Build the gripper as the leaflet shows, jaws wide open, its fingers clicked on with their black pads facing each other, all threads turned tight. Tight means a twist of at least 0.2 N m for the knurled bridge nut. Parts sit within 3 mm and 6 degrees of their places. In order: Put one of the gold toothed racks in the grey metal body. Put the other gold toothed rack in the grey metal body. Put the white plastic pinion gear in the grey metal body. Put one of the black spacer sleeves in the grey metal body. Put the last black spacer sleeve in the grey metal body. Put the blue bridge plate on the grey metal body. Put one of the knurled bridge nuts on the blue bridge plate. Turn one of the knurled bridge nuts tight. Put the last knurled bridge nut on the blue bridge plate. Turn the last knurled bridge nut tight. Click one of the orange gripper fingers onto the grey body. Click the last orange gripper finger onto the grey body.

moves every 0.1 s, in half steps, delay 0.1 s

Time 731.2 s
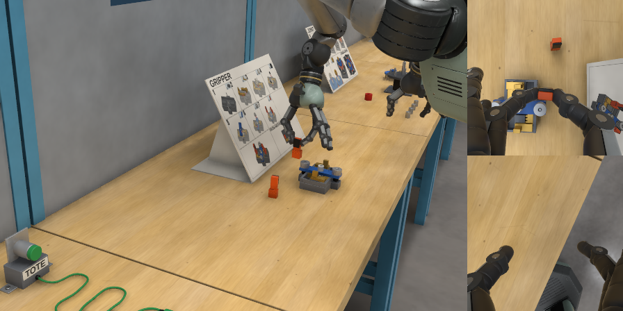C522 R633619643499592539600500501082t500449645i523601631m500549647r477603629e695516629 L554623587485591461412506547011t500516644i523418644m500487646r477421645e538513565

L584508539500492500500e576528541
L556514526500494500500e552528527
L527518512
L508510503
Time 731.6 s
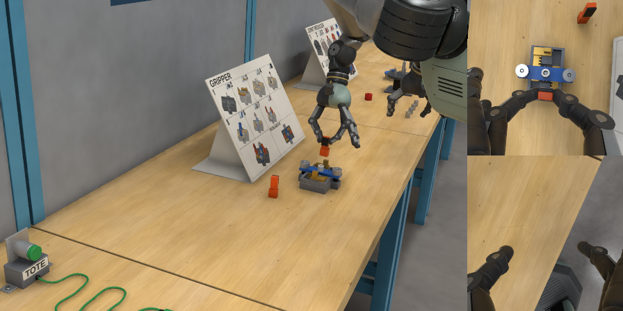C522 R634619643499592539600500502082t500449645i523601631m500549647r477603629e695516629 L570626595486590459410506543011t500516644i523418644m500487646r477421645e550518571

hold
hold
hold
hold
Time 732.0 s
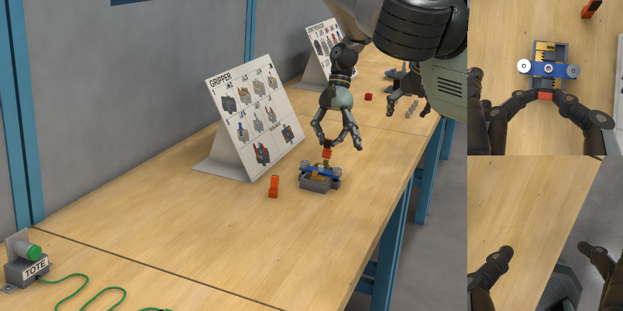C522 R633619643499592539600500502082t500449645i523601631m500549647r477603629e695516629 L570627595487590459410506543011t500516644i523418644m500487646r477421645e550518571

hold
L496500496
hold
L496500494
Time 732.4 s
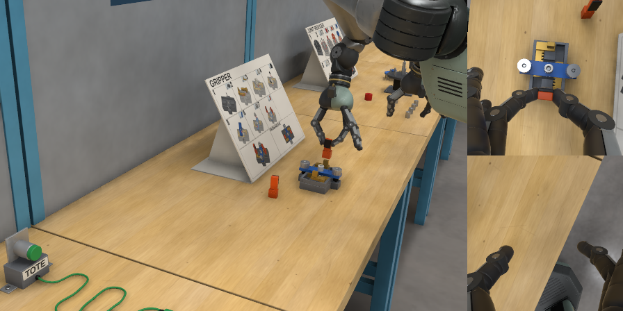C522 R634619643499592539600500502082t500449645i523601631m500549647r477603629e695516629 L570627595486590459410506543011t500516644i523418644m500487646r477421645e550518571

hold
hold
hold
L502504500498500500500
L504508502496500500500
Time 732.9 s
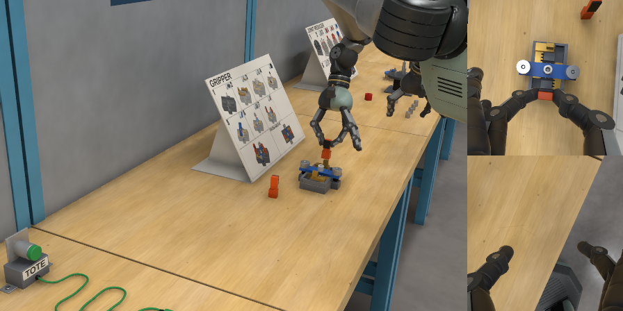C522 R634619643499592539600500502082t500449645i523601631m500549647r477603629e695516629 L570627595487590459410506543011t500516644i523418644m500487646r477421645e551518571

L504508500
L500508498
L498510496
L498510496
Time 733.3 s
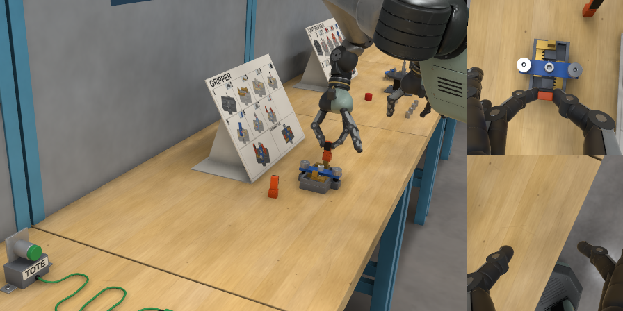C522 R634619643499592539600500501082t500449645i523601631m500549647r477603629e695516629 L570629596487589457410507542011t500516644i523418644m500487646r477421645e552520572

L498516496
L498522496
L498526496
L498530494
